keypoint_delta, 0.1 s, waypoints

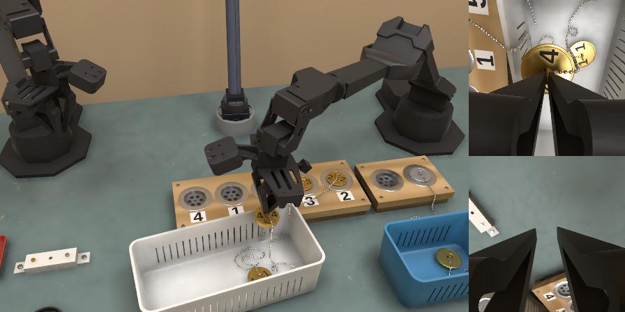R -323 475 641, 3 100 -2, 26 2 97, 16. L 51 536 499, -14 99 -3, 24 1 -97, 1. Camera 667, 0 64 76, 100 0 0

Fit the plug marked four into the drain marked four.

R500500500502500504499499495 L444491548499501504501501496
